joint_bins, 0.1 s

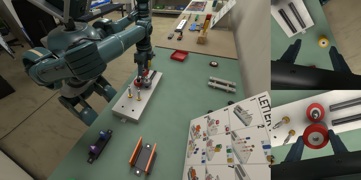R joints 112 3 -94 92 -68 87 -92, 371 72 160, 0 0 -100, 1 100 0, 56. L joints 120 69 -80 128 -56 112 -63, 284 264 244, 0 0 -100, -77 64 0, 67. Torso joints 285. Base. Camera 585 -420 542, -34 63 -70, 90 44 -5

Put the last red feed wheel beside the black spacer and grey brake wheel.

128 129 129 129 128 127 129 107 128 128 128 128 128 128 128 155 128 128 128 128
